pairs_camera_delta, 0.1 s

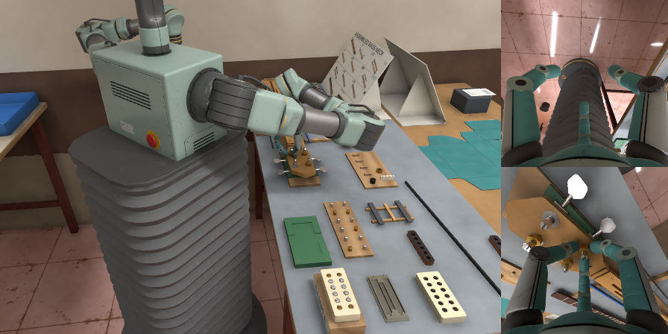R 137 -52 1275, 8 83 55, -36 -49 80, 21, tips 0 -19 146, 16 9 145, -16 9 146. L -272 -320 1458, 3 84 54, 76 -37 53, 80, tips 0 48 147, 42 -24 146, -41 -24 146. Base. Camera 709, -2 -84 -55

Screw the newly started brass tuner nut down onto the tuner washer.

R: position x=+0 y=-4 z=-2 rotation rx=-0.2 ry=-5.7 rz=-3.7 grip=+4 thumb thumb_x=+0 thumb_y=-1 thumb_z=+0 index index_x=+2 index_y=+1 index_z=+0 middle middle_x=-2 middle_y=+1 middle_z=+0 | L: position x=+0 y=+0 z=+0 grip=-1 thumb thumb_x=+0 thumb_y=+0 thumb_z=+0 index index_x=+0 index_y=+0 index_z=+0 middle middle_x=+0 middle_y=+0 middle_z=+0 | base forward=+0 left=+0 turn_left=+0.0
